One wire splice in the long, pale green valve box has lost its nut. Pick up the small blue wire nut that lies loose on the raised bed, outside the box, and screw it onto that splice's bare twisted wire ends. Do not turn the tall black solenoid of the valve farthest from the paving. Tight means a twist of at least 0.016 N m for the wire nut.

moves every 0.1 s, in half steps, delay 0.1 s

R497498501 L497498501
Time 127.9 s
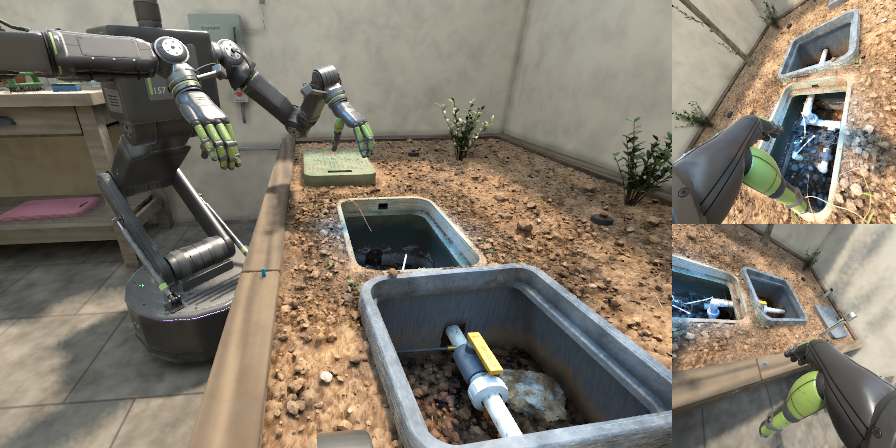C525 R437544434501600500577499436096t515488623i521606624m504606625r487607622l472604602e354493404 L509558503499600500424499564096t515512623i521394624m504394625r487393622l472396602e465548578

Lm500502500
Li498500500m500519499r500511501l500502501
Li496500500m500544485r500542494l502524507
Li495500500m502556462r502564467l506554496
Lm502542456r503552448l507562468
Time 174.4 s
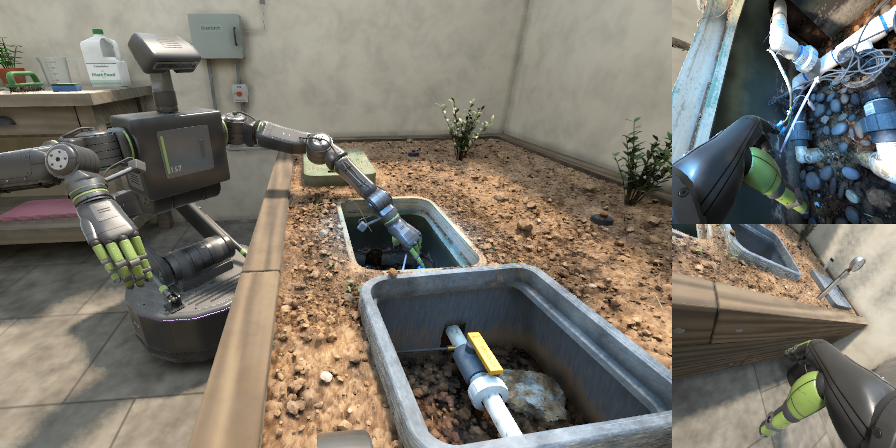C525 R399588393501600500577499436096t515488623i521606624m504606625r487607622l472604602e303548410 L561649501528593524439498579073t515512623i515393623m506457575r490460566l479461559e485567554

L492500507i501512503
Le501490503
L494504511
L495506509i501505502
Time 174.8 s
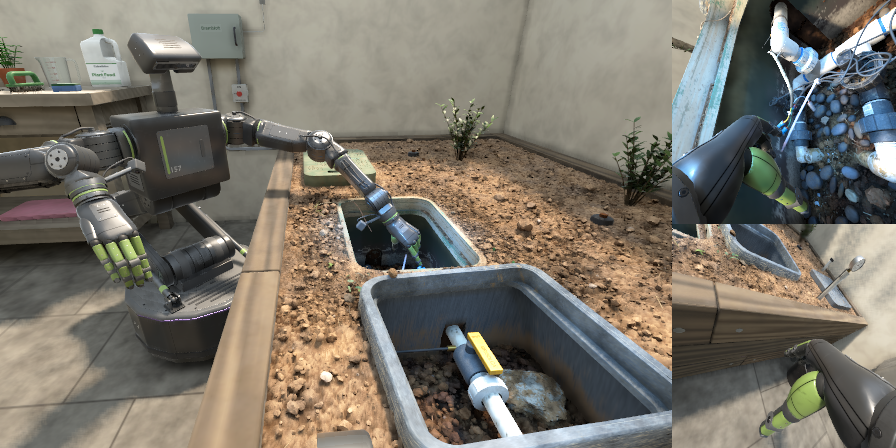C525 R399588393501600500577499436096t515488623i521606624m504606625r487607622l472604602e303548410 L560648501528593524439498579070t515512623i515399625m506457575r490460566l479461559e485565555

Li501505502
Li501505501
Li501504501
Li501502500
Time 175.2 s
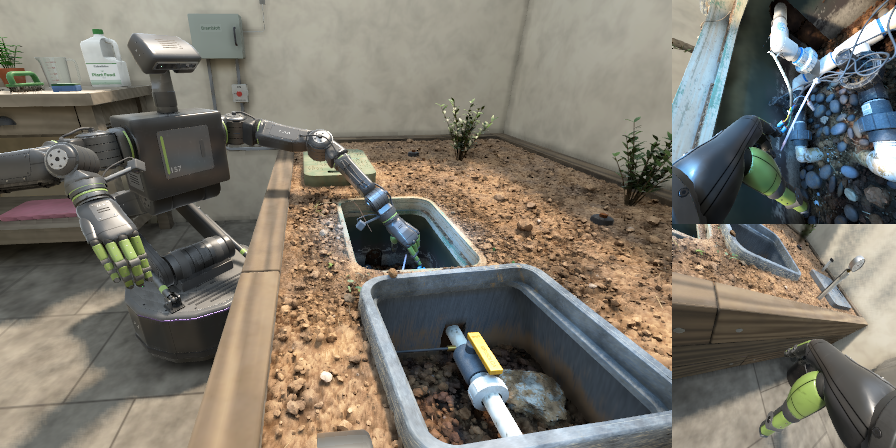C525 R399588393501600500577499436096t515488623i521606624m504606625r487607622l472604602e303548410 L560648501529593524439498579069t515512623i515400625m506457575r490460566l479461559e485564556

L498506508i501500500
Li501499500
L495502509i501498499
L493498510i501498499
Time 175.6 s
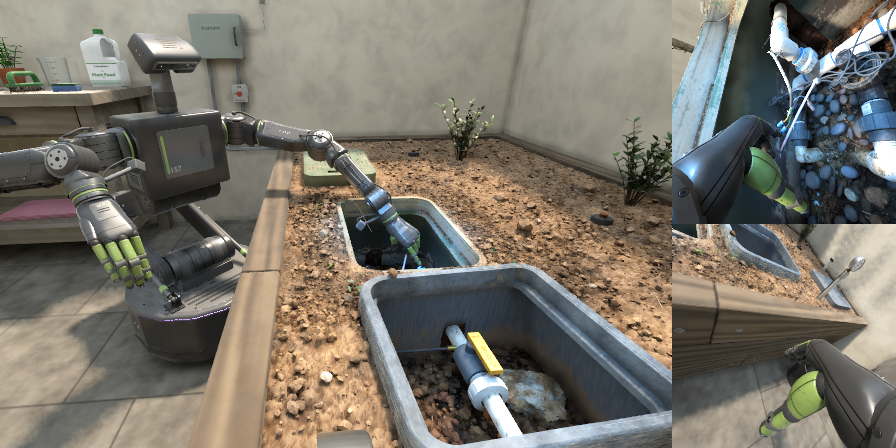C525 R399588393501600500577499436096t515488623i521606624m504606625r487607622l472604602e303548410 L560648502529593524439498580070t515512623i515399625m506457575r490460566l479461559e485564556

L492494507i501498499
L496492503
L506488494i500494498
L511490488i499494498
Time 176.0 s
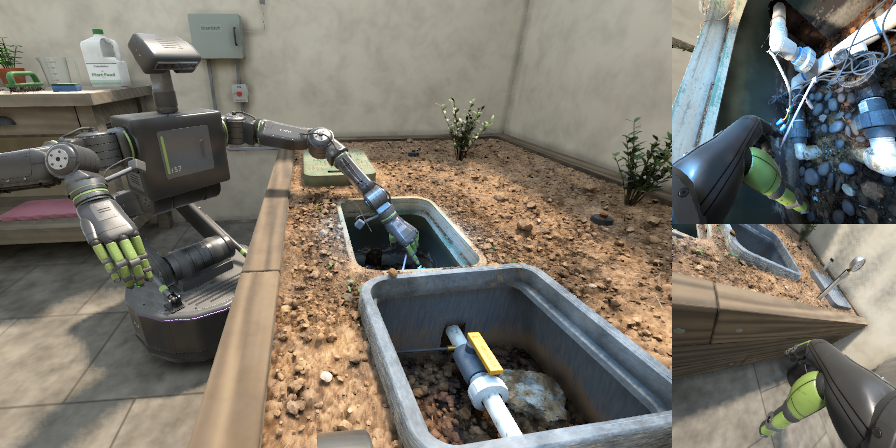C525 R399588393501600500577499436096t515488623i521606624m504606625r487607622l472604602e303548410 L559647502528593525439497579069t515512623i516400626m506457575r490460566l479461559e486563557

L513498489
L513504493
L508508498
L507508499
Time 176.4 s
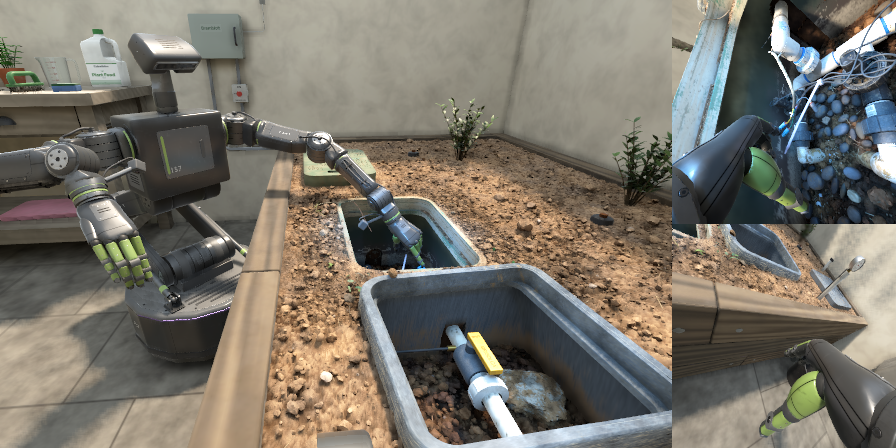C525 R399588393501600500577499436096t515488623i521606624m504606625r487607622l472604602e303548410 L561647500527593525439497579071t515512623i515396624m506457575r490460566l479461559e485566553

L507510499
L505510498
L504512500
L504510500
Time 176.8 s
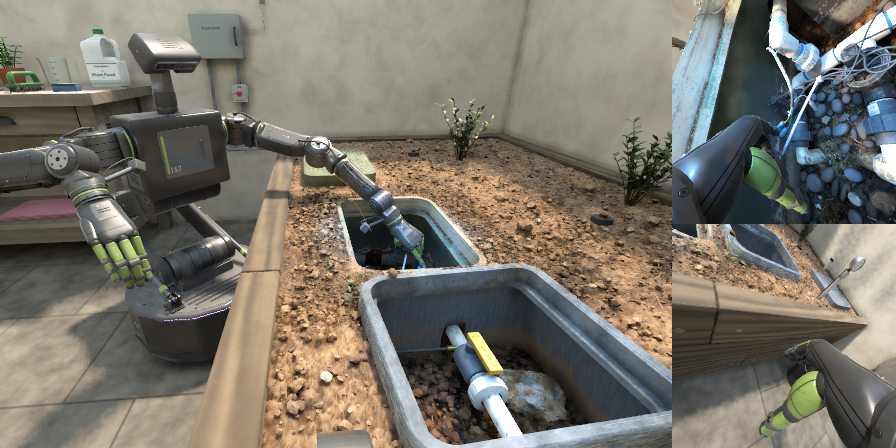C525 R399588393501600500577499436096t515488623i521606624m504606625r487607622l472604602e303548410 L563650500528593525439497579071t515512623i515396624m506457575r490460566l479461559e483569550

L501508503i501498499
L494504506i501497499
L490504511
L491506513
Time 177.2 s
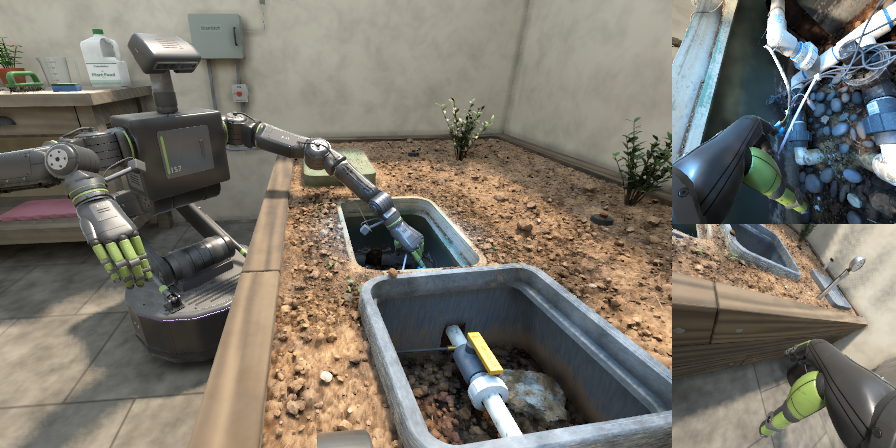C525 R399588393501600500577499436096t515488623i521606624m504606625r487607622l472604602e303548410 L563651501528593525439497579073t515512623i515393623m506457575r490460566l479461559e483571550

L489506512
L490506511
Li502506502
L494504506i502508504
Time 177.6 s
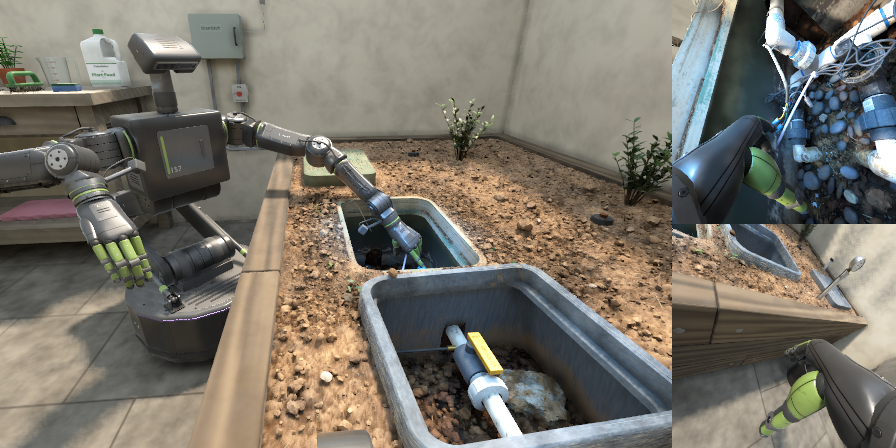C525 R399588393501600500577499436096t515488623i521606624m504606625r487607622l472604602e303548410 L562652502528593524439498579076t515512623i514387621m506457575r490460566l479461559e484569553

Li503510504
Li503511504
L494504506502502501500i503512505
Li503513505
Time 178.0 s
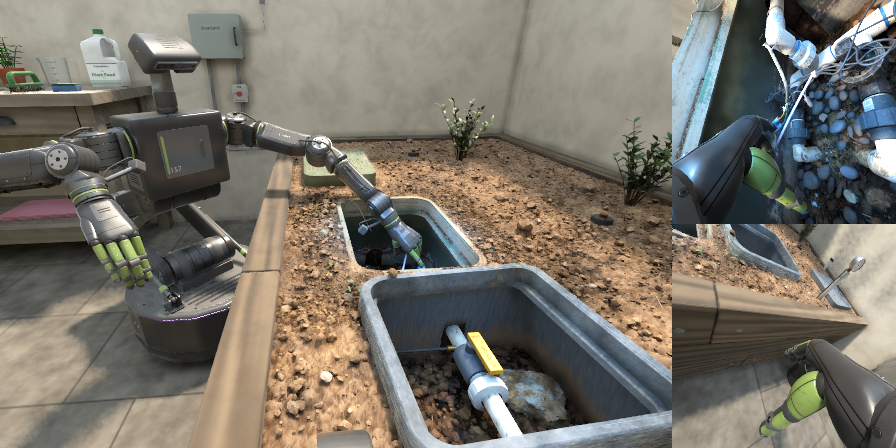C525 R399588393501600500577499436096t515488623i521606624m504606625r487607622l472604602e303548410 L562652502528593524439498579075t515512623i515388621m506457575r490460566l479461559e484569553

L492504507i503515506
L490504511i503516506
L487504511i503518506
L487504511i503519507
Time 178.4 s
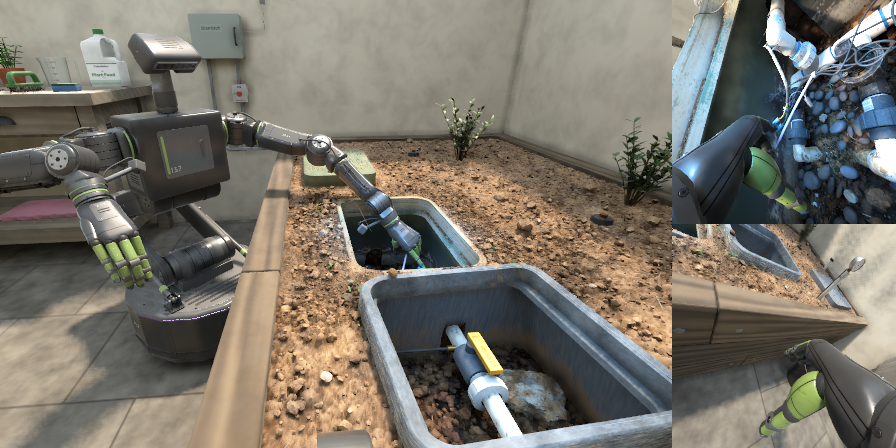C525 R399588393501600500577499436096t515488623i521606624m504606625r487607622l472604602e303548410 L561651502529593524439499579075t515512623i514388621m506457575r490460566l479461559e484568554

L489504512i503520507
L488502510i504522507
L488500510i504524508
Li504524507e501488503
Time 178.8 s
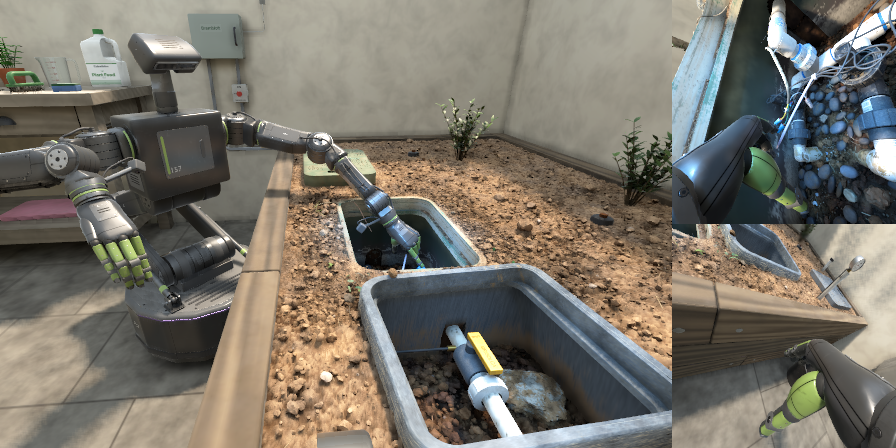C525 R399588393501600500577499436096t515488623i521606624m504606625r487607622l472604602e303548410 L560650502529593523439499579074t515512623i515390622m506457575r490460566l479461559e485567555

L489508512i504523507
Li504524506
hold
Li504524506
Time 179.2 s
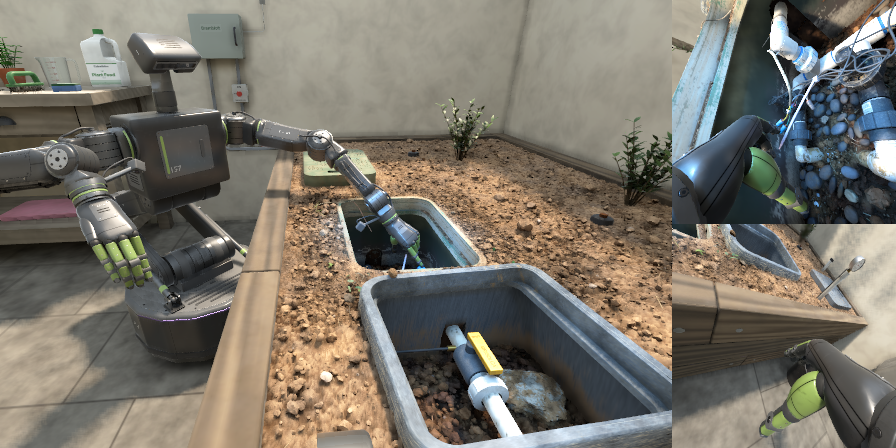C525 R399588393501600500577499436096t515488623i521606624m504606625r487607622l472604602e303548410 L560649502530593523439500580073t515512623i515393623m506457575r490460566l479461559e485564555

Li503521505
L493518512
Li503517504
L493510510i503516504
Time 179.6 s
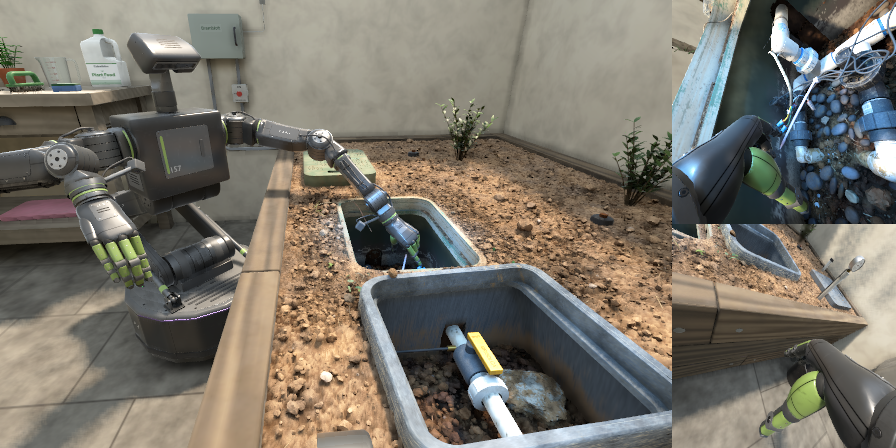C525 R399588393501600500577499436096t515488623i521606624m504606625r487607622l472604602e303548410 L560648502530593522440501580070t515512623i515399625m506457575r490460566l479461559e485564556

L494502508i503514503
L494496503i503513503
L495492502i503509502
L504484493i499486497
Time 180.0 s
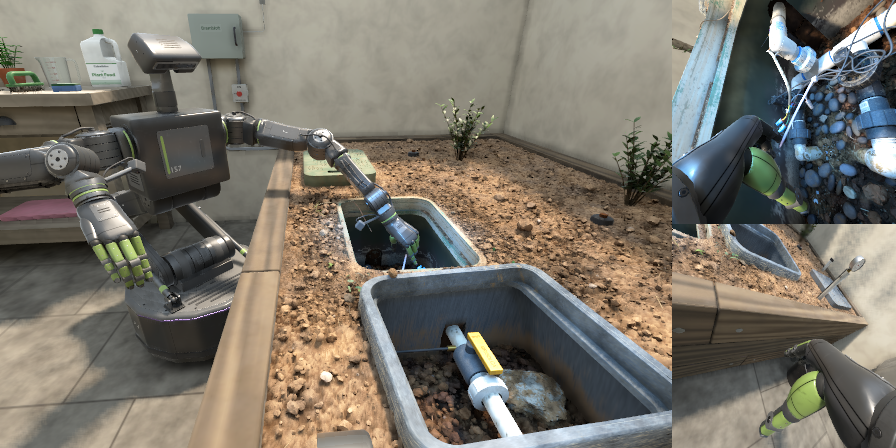C525 R399588393501600500577499436096t515488623i521606624m504606625r487607622l472604602e303548410 L559648502528593524440498580062t515512623i518415629m506457575r490460566l479461559e485564556

L507488490i497481495
L511498492i497482495
L510506494
L509512496
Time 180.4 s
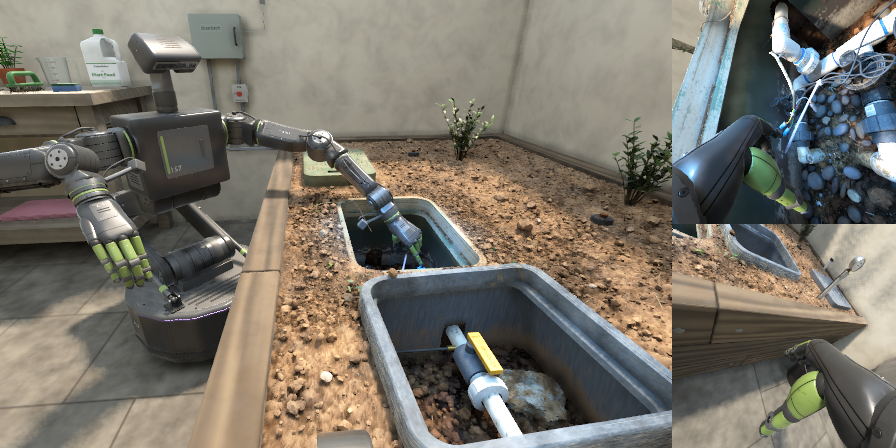C525 R399588393501600500577499436096t515488623i521606624m504606625r487607622l472604602e303548410 L561647500528593525440497580069t515512623i516400626m506457575r490460566l479461559e485564554

L509514500i500494498
L508516502i500494498
L505516503i500494498
L501514503
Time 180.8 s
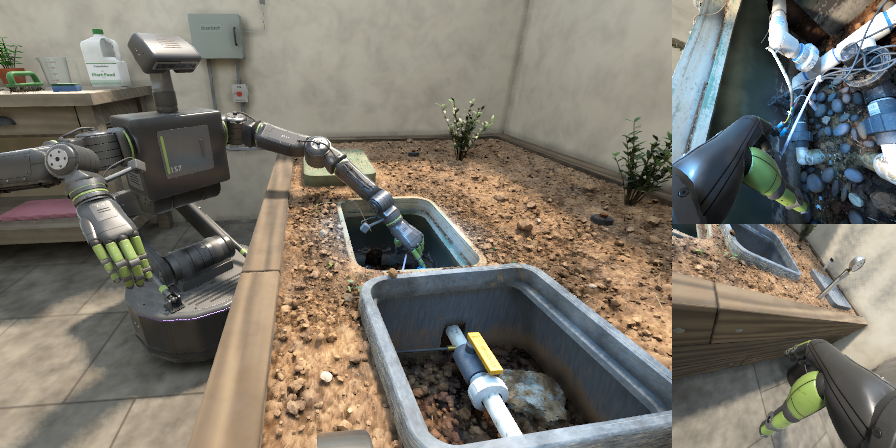C525 R399588393501600500577499436096t515488623i521606624m504606625r487607622l472604602e303548410 L563650500528593525439497580071t515512623i515396624m506457575r490460566l479461559e483569550

L496510507
L493508510
L489508512i501499500
L488508514i502502501
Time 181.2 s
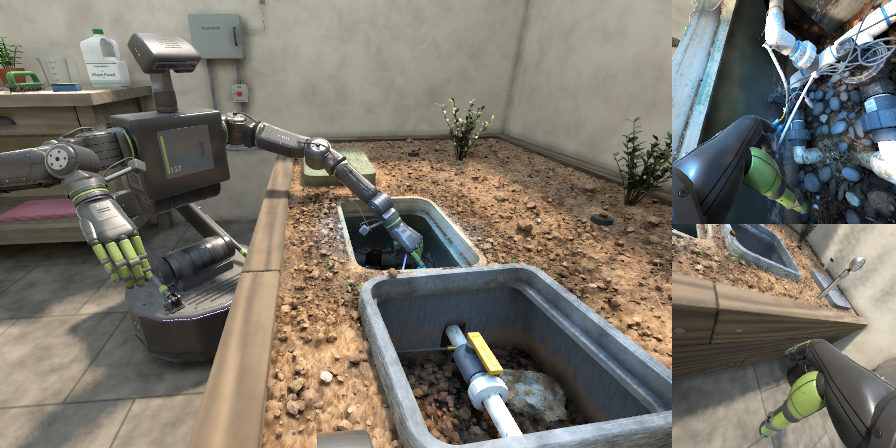C525 R399588393501600500577499436096t515488623i521606624m504606625r487607622l472604602e303548410 L562652501528593524439498580074t516512623i514390622m506457575r490460566l479461559e483571551

L488510514i502504502
L488510514i503508503
L487508511i503510505
L488504510i504514506
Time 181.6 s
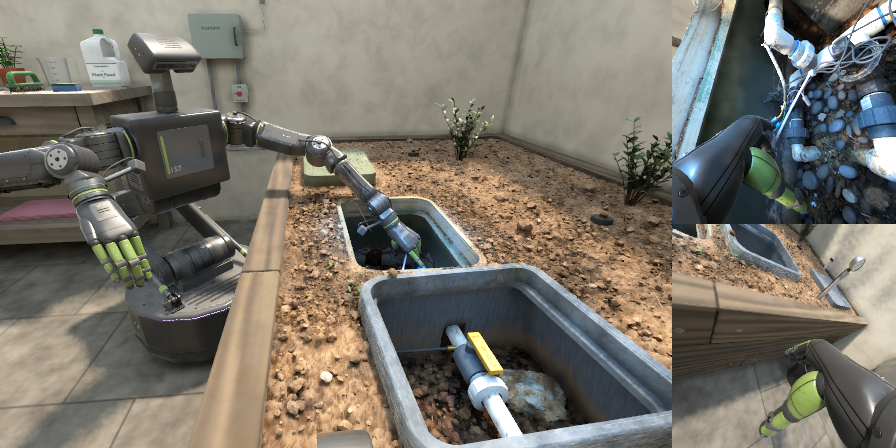C525 R399588393501600500577499436096t515488623i521606624m504606625r487607622l472604602e303548410 L561653503529593524439499579077t515512623i513384619m506457575r490460566l479461559e484569553

L489500508i504516507
L489498508i504519508
Li504522509
L491502509i504524509
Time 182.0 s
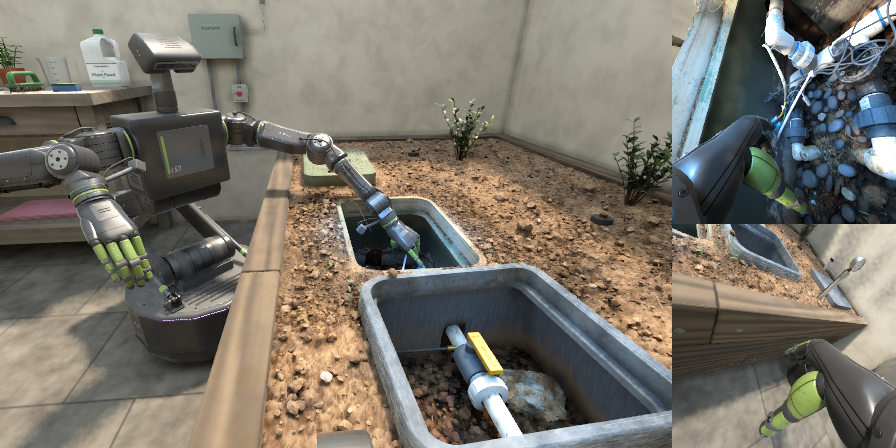C525 R399588393500600500577499436096t515488623i521606624m504606625r487607622l472604602e303548410 L560651503528593524439498579077t515512623i514384619m506457575r490460566l479461559e485567555

Li505525509
Li505525508
L492510511i505526508
Li504527508
L493504505i504528508
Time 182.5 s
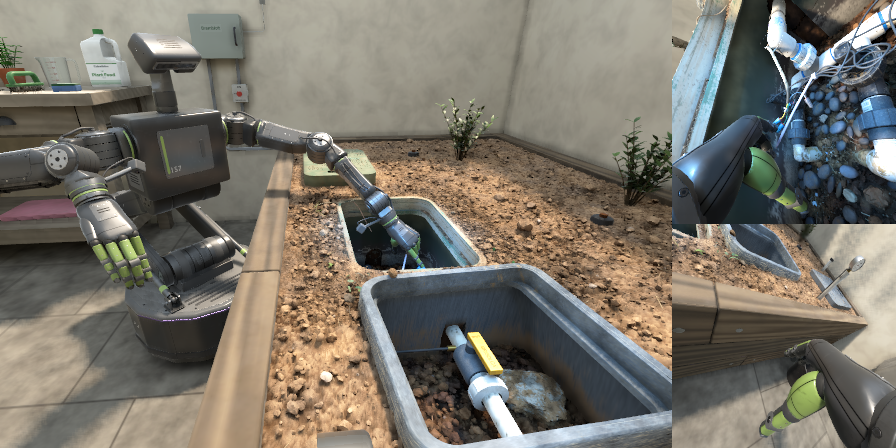C525 R399588393501600500577499436096t515488623i521606624m504606625r487607622l472604602e303548410 L561651502529593523439499579075t515512623i515388621m506457575r490460566l479461559e485567555

L495498502i504530508
L498494499i504529507
L501494498i503527506
L501496498
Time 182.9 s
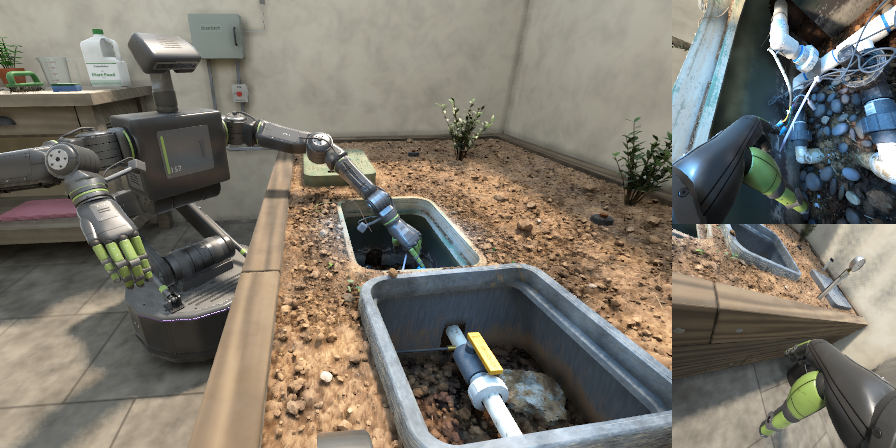C525 R399588393501600500577499436096t515488623i521606624m504606625r487607622l472604602e303548410 L561649501529593524439499579072t515512623i516395624m506457575r490460566l479461559e485566554

L502498496
L504504500i501519503
L503512504i501516503
L501516507i500512502
